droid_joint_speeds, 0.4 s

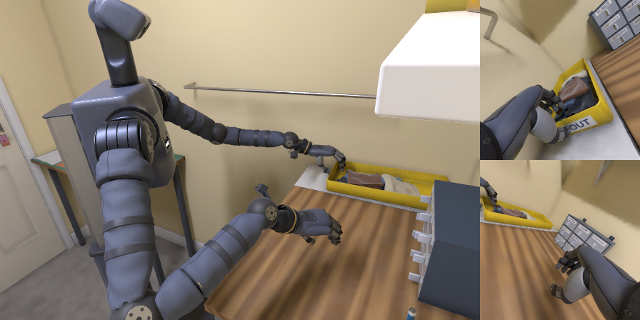R joints -1 50 -16 125 18 -51 47, 504 -256 233, 33 18 -93, 94 -2 34, 32, tips 15 24 124, 21 71 125, 4 71 125, -13 70 121, -27 73 109. L joints 44 24 -45 63 48 -21 -6, 744 149 186, 45 -18 -87, -78 39 -48, 38, tips 15 -20 125, 21 -73 125, 4 -73 125, -13 -73 121, -27 -76 109. Torso joints 808. Base. Camera 240 -817 768, 11 89 -44, 98 -16 -8

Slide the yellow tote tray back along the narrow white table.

[0.00, 0.00, 0.00, 0.00, 0.00, 0.00, 0.00, 0.67, 0.000, 0.000, 0.000, 0.000, 0.000, 0.000, 0.000, 0.000, 0.000, 0.000, 0.000, 0.000, 0.000, 0.000, 0.000, 0.09, -0.08, -0.05, -0.16, 0.08, 0.04, -0.07, 0.62, -0.001, 0.001, -0.002, 0.000, 0.000, 0.000, 0.000, 0.000, 0.000, 0.000, 0.000, 0.000, 0.000, 0.000, 0.000, 0.000, 0.000, 0.000, 0.000]
